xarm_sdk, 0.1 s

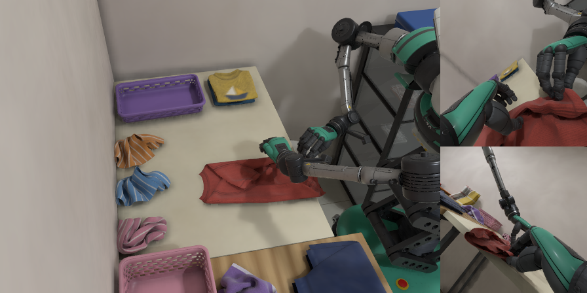R 458 -99 786, 70 38 -61, 53 30 79, 1, tips 15 37 125, 20 53 126, 4 52 126, -13 47 122, -28 49 109. L 560 -110 801, 1 -41 -91, -4 91 -41, 37, tips 15 -21 124, 21 -73 125, 4 -73 125, -12 -73 122, -28 -75 109. Base. Camera 921 792 1772, -14 -71 -69, -98 19 0
right.set_servo_cartesian([458.2, -99.4, 786.2, 127.5, 0.4, 118.8])
right.set_gripper_position(9)
right.move_thumb(14.9, 36.5, 125.5)
right.move_index(19.6, 53.0, 126.0)
right.move_middle(3.8, 52.2, 126.3)
right.move_ring(-12.8, 47.1, 121.9)
right.move_little(-27.6, 48.9, 109.1)
left.set_servo_cartesian([559.6, -110.0, 800.7, -156.0, -0.1, -177.8])
left.set_gripper_position(324)
left.move_thumb(15.5, -21.0, 124.3)
left.move_index(20.9, -72.6, 125.3)
left.move_middle(4.0, -72.7, 125.2)
left.move_ring(-12.5, -72.6, 121.5)
left.move_little(-27.7, -74.8, 109.1)
base.move(0.0, 0.0, 0.0)

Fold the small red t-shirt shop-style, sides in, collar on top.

right.set_servo_cartesian([458.2, -99.3, 786.0, 127.5, 0.5, 118.7])
right.set_gripper_position(0)
right.move_thumb(17.2, 59.0, 117.0)
right.move_index(19.5, 40.6, 121.1)
right.move_middle(4.5, 44.7, 122.7)
right.move_ring(-12.7, 47.0, 122.0)
right.move_little(-27.5, 48.9, 109.1)
left.set_servo_cartesian([557.7, -110.6, 799.3, -156.0, -0.1, -177.7])
left.set_gripper_position(328)
left.move_thumb(15.8, -21.3, 124.5)
left.move_index(21.0, -72.8, 125.3)
left.move_ring(-12.5, -72.5, 121.5)
left.move_little(-27.7, -75.4, 109.6)
base.move(-0.2, 0.0, 0.0)
